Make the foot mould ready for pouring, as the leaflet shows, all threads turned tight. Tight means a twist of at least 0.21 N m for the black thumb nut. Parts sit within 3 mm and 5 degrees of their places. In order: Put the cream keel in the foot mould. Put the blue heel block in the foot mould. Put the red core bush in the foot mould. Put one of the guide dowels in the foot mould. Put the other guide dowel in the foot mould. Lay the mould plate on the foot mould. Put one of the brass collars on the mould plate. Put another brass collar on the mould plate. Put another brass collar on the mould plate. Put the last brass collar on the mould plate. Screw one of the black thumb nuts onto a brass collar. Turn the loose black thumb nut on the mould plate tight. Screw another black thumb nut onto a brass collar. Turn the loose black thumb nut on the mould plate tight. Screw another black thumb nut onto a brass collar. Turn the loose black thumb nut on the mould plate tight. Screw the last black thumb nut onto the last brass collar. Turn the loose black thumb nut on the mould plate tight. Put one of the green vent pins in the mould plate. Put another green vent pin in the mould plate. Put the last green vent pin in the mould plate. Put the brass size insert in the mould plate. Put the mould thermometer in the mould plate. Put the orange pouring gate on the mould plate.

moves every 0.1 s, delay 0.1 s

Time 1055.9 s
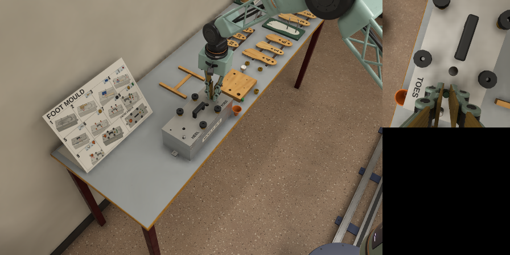C551 R528763503500600500411500546011e591602438

R500501500
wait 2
R500501500500500500510
R500500500
hold
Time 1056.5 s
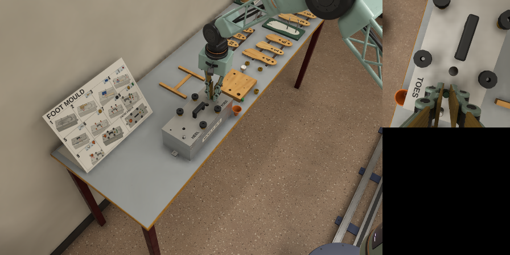C551 R528763503500600500411500546011e591602438

hold
hold
hold
hold
R500488500
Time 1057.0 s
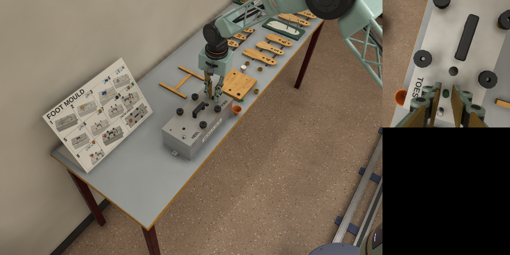C551 R528763503500600500411500546022e591602438

R503476501500499500505
R514467508
R528470517499498500500
R539474525499497500500
